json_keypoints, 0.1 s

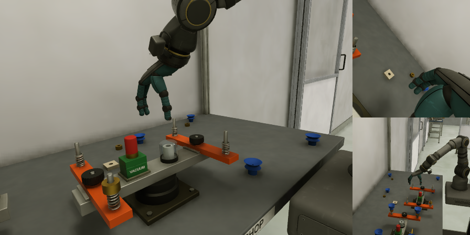R 421 274 157, 0 0 -100, 99 11 0, 68, tips 13 -1 105, 18 79 105, 3 79 105. Base. Camera 58 506 247, 76 -61 -23, -63 -77 -6
{"arm": {"points": [421.1, 273.9, 277.0, 377.4, 269.8, 157.0, 464.6, 279.1, 156.9], "thumb": [12.5, -1.3, 104.9], "index": [18.2, 78.8, 105.1], "middle": [3.0, 79.2, 105.5]}, "base": [0.0, 0.0, 0.000]}

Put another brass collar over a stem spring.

{"arm": {"points": [474.9, 206.6, 269.6, 430.9, 203.8, 149.6, 518.8, 210.1, 149.6], "thumb": [12.6, -1.2, 104.9], "index": [18.2, 79.0, 105.1], "middle": [3.1, 79.5, 105.5]}}
